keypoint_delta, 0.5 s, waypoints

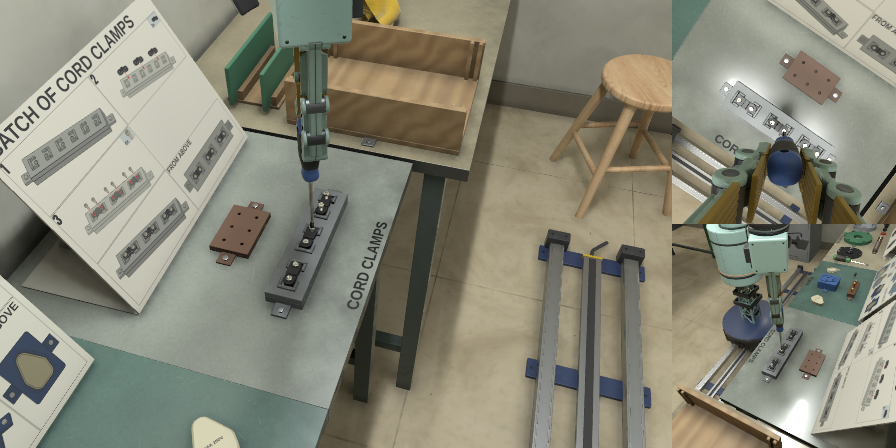R -31 514 671, 0 100 0, -17 0 99, 32. Camera 726, 0 71 70, 100 0 0

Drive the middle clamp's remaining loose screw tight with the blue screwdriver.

R499505495479500536521500466
